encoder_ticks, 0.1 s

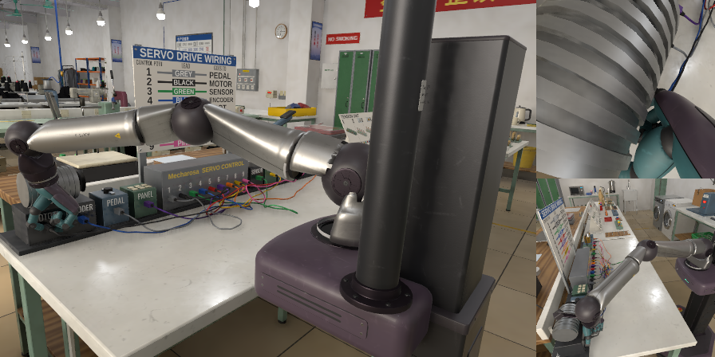R joints -13 79 60 36 106 -89 -38, 691 282 41, 16 36 -92, -6 -92 -38, 12, tips 17 27 107, 17 65 107, 7 43 68, -10 42 59, -22 41 53. Torso joints 640. Base. Camera -226 572 403, 63 -74 -25, -76 -65 4
1905,2947,2726,2457,3259,1036,1617,12,17,27,107,17,65,107,7,43,68,-10,42,59,-22,41,53,640,0,0,2048

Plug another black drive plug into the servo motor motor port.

1906,2941,2727,2459,3261,1031,1618,11,17,28,106,18,65,108,6,43,73,-10,41,63,-21,40,56,640,0,0,2048
